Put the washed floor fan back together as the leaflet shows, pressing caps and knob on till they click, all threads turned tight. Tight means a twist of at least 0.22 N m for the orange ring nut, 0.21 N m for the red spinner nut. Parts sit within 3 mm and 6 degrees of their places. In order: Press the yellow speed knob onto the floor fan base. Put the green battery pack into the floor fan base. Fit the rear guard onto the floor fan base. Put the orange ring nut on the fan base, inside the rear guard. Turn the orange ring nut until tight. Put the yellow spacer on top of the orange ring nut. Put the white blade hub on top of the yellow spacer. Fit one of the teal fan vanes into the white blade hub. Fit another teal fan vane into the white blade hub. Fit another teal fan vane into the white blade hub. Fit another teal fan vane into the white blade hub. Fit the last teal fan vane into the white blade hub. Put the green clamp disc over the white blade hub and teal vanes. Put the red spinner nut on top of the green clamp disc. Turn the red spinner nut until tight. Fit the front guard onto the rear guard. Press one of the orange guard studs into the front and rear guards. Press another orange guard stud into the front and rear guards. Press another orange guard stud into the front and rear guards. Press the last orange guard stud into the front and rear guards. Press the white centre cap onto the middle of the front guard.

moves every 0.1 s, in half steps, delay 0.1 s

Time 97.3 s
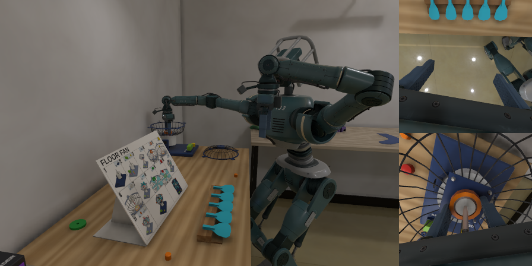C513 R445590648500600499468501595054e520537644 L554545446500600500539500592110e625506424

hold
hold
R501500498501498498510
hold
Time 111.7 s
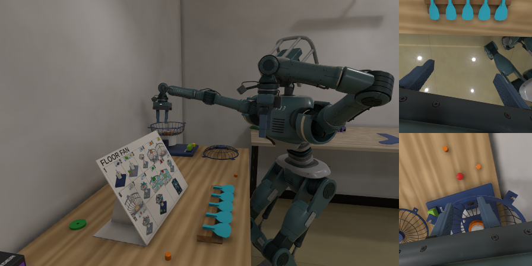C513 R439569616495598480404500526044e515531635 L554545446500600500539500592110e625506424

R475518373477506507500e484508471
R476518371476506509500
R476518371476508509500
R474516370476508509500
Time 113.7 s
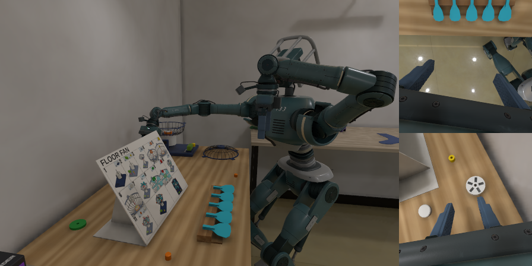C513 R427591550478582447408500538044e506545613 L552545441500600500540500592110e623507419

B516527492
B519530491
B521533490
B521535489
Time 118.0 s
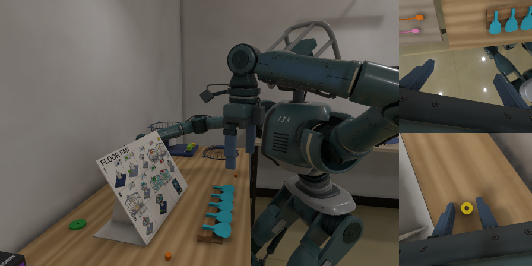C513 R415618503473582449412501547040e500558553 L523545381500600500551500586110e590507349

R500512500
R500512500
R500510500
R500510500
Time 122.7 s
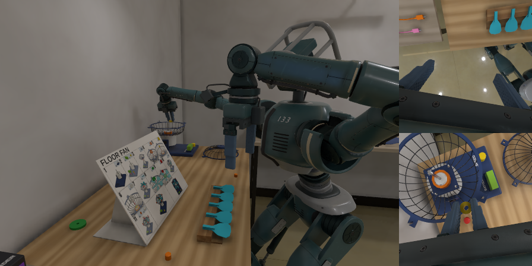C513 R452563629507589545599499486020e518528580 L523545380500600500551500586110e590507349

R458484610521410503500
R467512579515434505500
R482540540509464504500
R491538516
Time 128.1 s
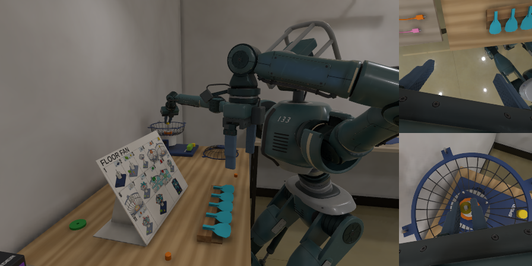C513 R444574650476583551590500543020e523536587 L523545381500600500551500586110e590507349

hold
R500518500
R500536500
R500546500
R500544500
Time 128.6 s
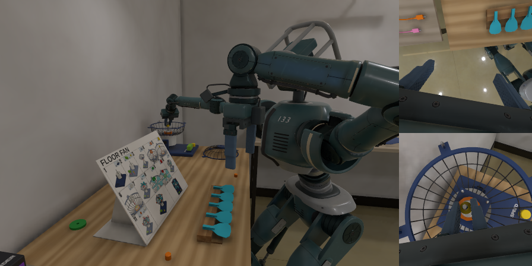C513 R444579650476583551590500543020e524537587 L523545381500600500551500586110e590507349

R501534498
R501524498
R498512499
hold
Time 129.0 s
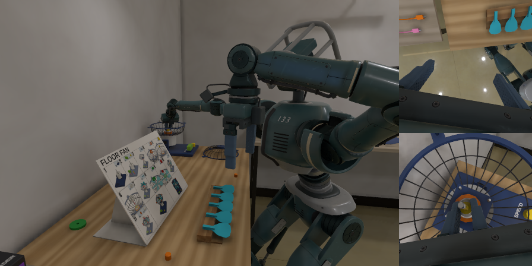C513 R444585649476583551590500543020e525540588 L523545381500600500551500586110e590507349

hold
R500500500500500500516
hold
hold
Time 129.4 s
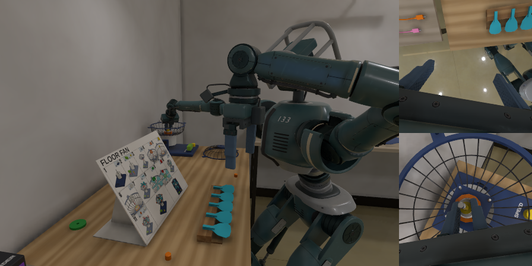C513 R444585649476583551590500543025e525540588 L523545381500600500551500586110e590507349

R500500500
R500496500
R500470500
R499436497
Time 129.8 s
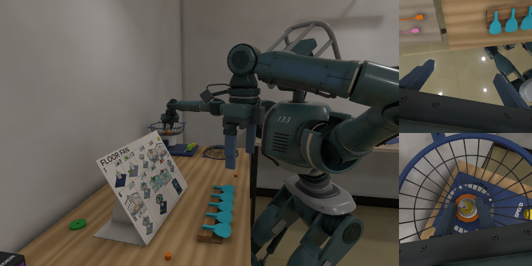C513 R444585649476583551590500543036e524540588 L523545381500600500551500586110e590507349

R497408488500498500500
R492404474500496500540
R480446436498490499540
R468498398497482497540
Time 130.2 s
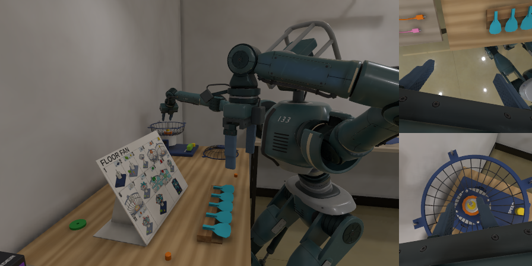C513 R443566645474583550589501545044e524534587 L523545380500600500551500586110e590507349

R466530384495480496533
R467536382495482498500
R465538377495480498500
R466538380495480496500e483500488
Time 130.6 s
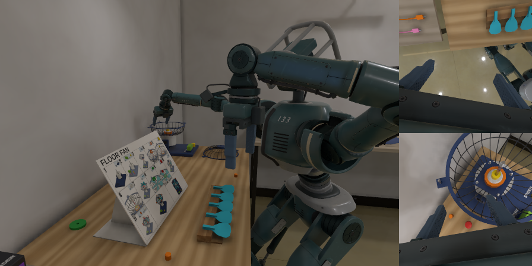C513 R435571620469585544582500557080e526535589 L523545381500600500551500586110e590507349

R464538379495480496500e476494481
R465536382495480498500
R466536380495480498500
R467536382495482496500
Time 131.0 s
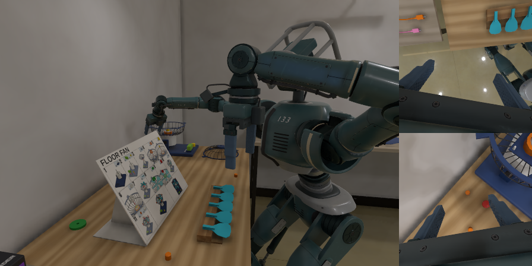C513 R428579594466587536572500569082e522534585 L523545380500600500551500586110e590507349

R468536381495480496500
R467536382495480496500
R466536380497480497500
R465536382497480497500
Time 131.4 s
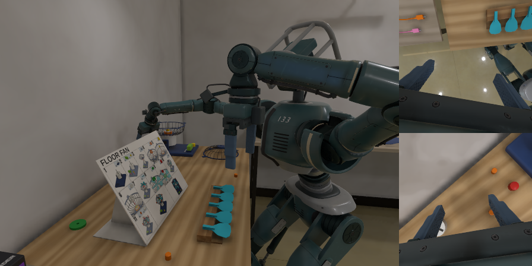C513 R421587569464589529562500579082e513535577 L523545381500600500551500586110e590507349

R468542385497480497500
R470552395497482497500e459514436
R476574415497486497500e463524440
R483590440499490497500
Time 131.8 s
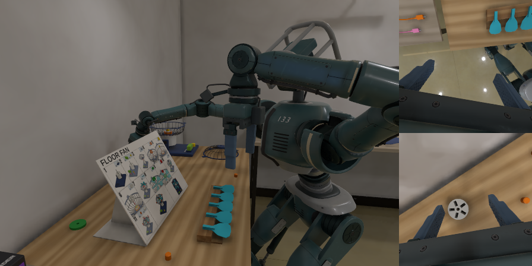C513 R414597545463590522550500586082e504538564 L523545381500600500551500586110e590507349

R491588470
R498570490
R501538498
R500512500
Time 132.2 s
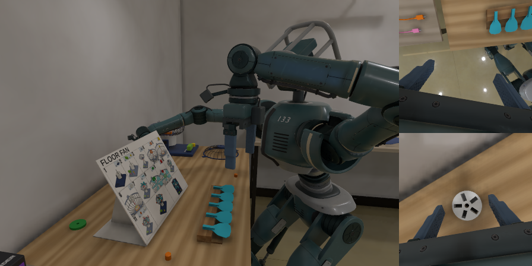C513 R412614539463591521548499588082e500546556 L523545381500600500551500586110e590507349

hold
hold
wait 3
R498512499498500499492
R497524501
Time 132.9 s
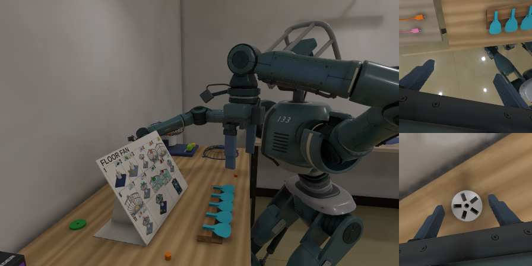C513 R412615539463590521548499588082e500546556 L523545380500600500551500586110e590507349

R500528500
R500524500
R500514500
hold
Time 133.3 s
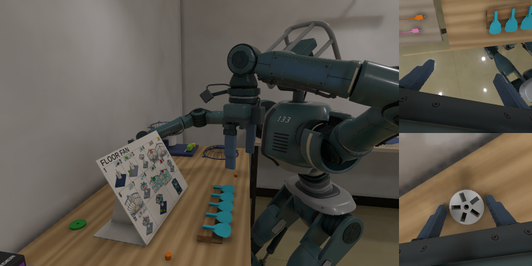C513 R412620539463591520548500588074e499549554 L523545381500600500551500586110e590507349

hold
R500500500499500502460
R500500500500500500460
R499500502500500500460
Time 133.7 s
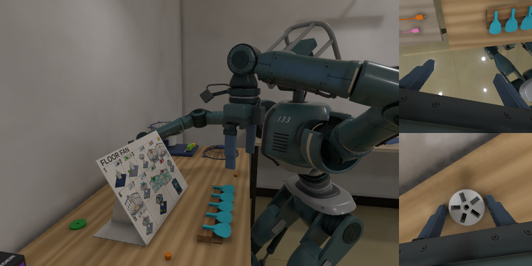C513 R412621539463591520548500588068e499550554 L523545380500600500551500586110e590507349

R500500500500500500460
R502500501500500500490
R500500500500500500490
R499500502500500500490
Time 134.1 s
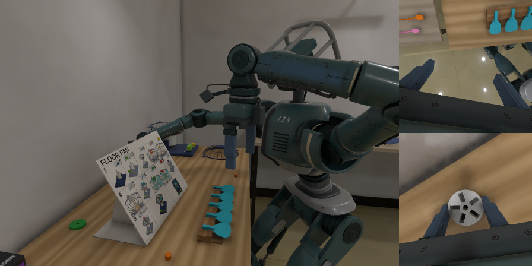C513 R412620539463591520548500588058e499550555 L523545381500600500551500586110e590507349

hold
R500500500
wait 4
R502468510
R508436526
R518422558500504500500
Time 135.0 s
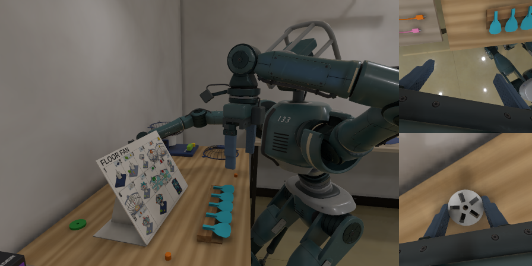C513 R412618539463591520548500588058e500548556 L523545380500600500551500586110e590507349

R529432587
R533436602498504499500
R535438608500506500500
R534440605500506500500
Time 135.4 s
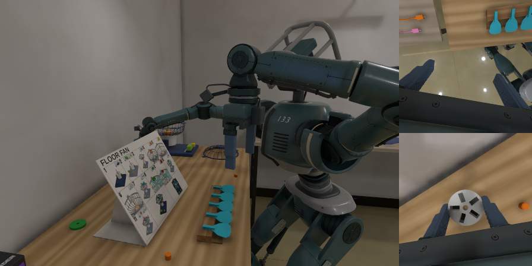C513 R417602556463591521550501587058e508541570 L523545381500600500551500586110e590507349

R535440608501506498500
R535440608501506498500
R535440608500506500500
R535440609500506500500
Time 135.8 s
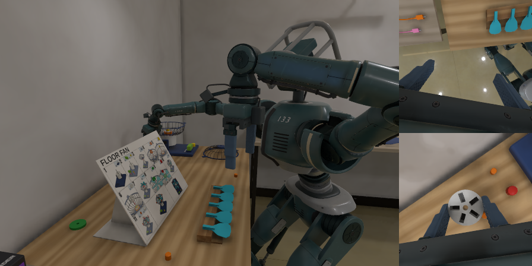C513 R425589579464591522553500585058e518538582 L523545381500600500551500586110e590507349

R535440609500506500500
R534438607
R535438608502506501500
R534440605503506499500
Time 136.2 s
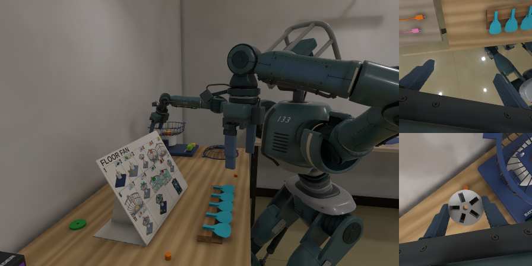C513 R433576603465591523556501583058e526536589 L523545381500600500551500586110e590507349

R532444602503506499500e504478500
R524456579500504500500
R518468554
R508484527
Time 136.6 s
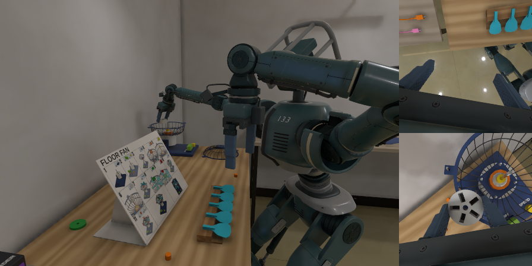C513 R440564624466591524559501580058e528533590 L523545381500600500551500586110e590506349

R502494510
hold
hold
B499498500
